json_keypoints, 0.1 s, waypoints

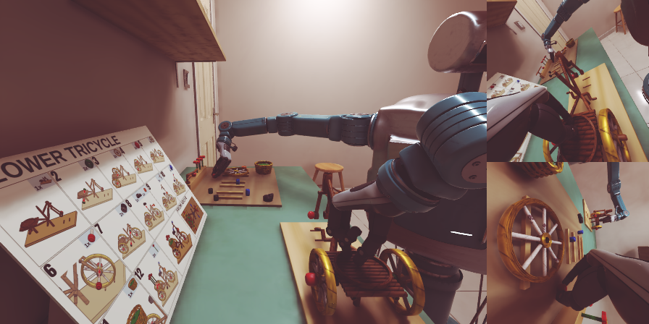R 343 -718 828, 54 -20 -82, 34 94 0, 5, tips 15 31 124, 16 59 125, 7 44 70. L 584 -82 891, 0 -1 -100, 29 96 -1, 0, tips 15 -38 124, 16 -57 125, 6 -44 74. Base. Camera 923 10 1121, -69 -67 -25, -69 72 -1
{"right": {"points": [278.5, -694.3, 926.1, 338.6, -729.8, 827.8, 347.1, -706.4, 827.7], "thumb": [14.9, 31.5, 124.2], "index": [15.7, 59.0, 125.1], "middle": [6.5, 43.7, 69.8]}, "left": {"points": [583.7, -80.4, 1011.2, 587.1, -72.1, 891.1, 581.2, -91.2, 891.3], "thumb": [14.9, -37.8, 124.3], "index": [16.0, -56.9, 125.4], "middle": [6.2, -43.5, 74.3]}, "base": [0.0, 0.0, 0.000]}

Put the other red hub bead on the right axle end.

{"right": {"points": [277.7, -692.5, 939.9, 339.1, -725.1, 841.6, 346.0, -706.3, 841.7], "thumb": [16.1, 37.2, 122.2], "index": [16.8, 53.5, 123.8], "middle": [6.5, 43.7, 66.8]}, "left": {"points": [585.1, -80.8, 994.5, 588.6, -68.5, 874.4, 580.9, -93.7, 874.5], "thumb": [17.8, -34.8, 125.3], "index": [14.1, -68.4, 127.8], "middle": [6.1, -43.7, 74.6]}, "base": [-0.4, 0.0, 0.000]}
